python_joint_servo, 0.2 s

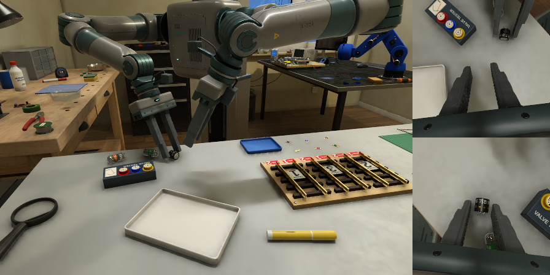R joints 91 -5 -106 93 -92 49 6, 486 263 22, -2 42 -91, 100 4 0, 36. L joints 118 78 -123 115 108 -62 -39, 516 384 109, 15 -40 -90, -94 -35 0, 34. Torso joints 636. Camera 931 790 363, -69 -60 -40, -65 76 -2
right.servo_j([1.597, -0.082, -1.853, 1.619, -1.611, 0.850, 0.111])
right.gripper.move(0.036)
left.servo_j([2.053, 1.355, -2.148, 2.011, 1.885, -1.076, -0.679])
left.gripper.move(0.034)
torso.move(0.636)

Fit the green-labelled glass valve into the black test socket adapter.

right.servo_j([1.596, -0.084, -1.861, 1.618, -1.612, 0.842, 0.112])
